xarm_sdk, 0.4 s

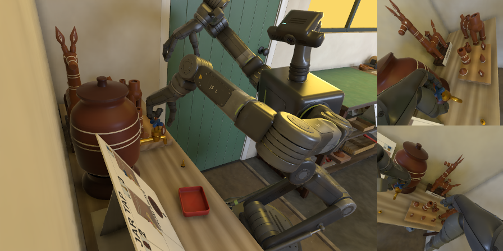R 449 -131 341, 0 0 -100, 100 0 0, 96, tips 15 -12 123, 21 106 124, 4 106 125, -13 107 122, -28 104 102. L 544 57 190, -1 0 -100, -88 47 1, 26, tips 15 -17 124, 16 -73 126, 6 -44 74, -10 -40 66, -21 -39 59. Camera 623 737 596, -21 -83 -52, -98 20 9
right.set_servo_cartesian([449.0, -131.5, 340.8, -179.8, 0.0, 90.0])
right.set_gripper_position(850)
right.move_thumb(14.9, -12.0, 123.1)
right.move_index(21.1, 105.6, 124.2)
right.move_middle(3.9, 106.3, 125.3)
right.move_ring(-12.6, 106.7, 121.6)
right.move_little(-28.2, 104.3, 102.2)
left.set_servo_cartesian([544.1, 56.7, 190.4, 179.6, -0.1, -118.3])
left.set_gripper_position(230)
left.move_thumb(14.8, -17.4, 124.3)
left.move_index(15.8, -73.3, 125.6)
left.move_middle(6.1, -43.5, 74.3)
left.move_ring(-9.6, -40.5, 65.8)
left.move_little(-21.4, -38.7, 59.1)

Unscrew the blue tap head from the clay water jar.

right.set_servo_cartesian([449.0, -130.5, 341.0, -179.9, 0.0, 90.0])
left.set_servo_cartesian([557.5, 62.9, 191.4, 179.8, 0.1, -136.4])
left.set_gripper_position(245)
left.move_thumb(15.1, -16.6, 124.5)
left.move_index(15.5, -76.7, 125.3)
left.move_middle(5.8, -43.8, 73.7)
left.move_ring(-9.6, -40.4, 65.8)
left.move_little(-20.9, -38.6, 58.5)
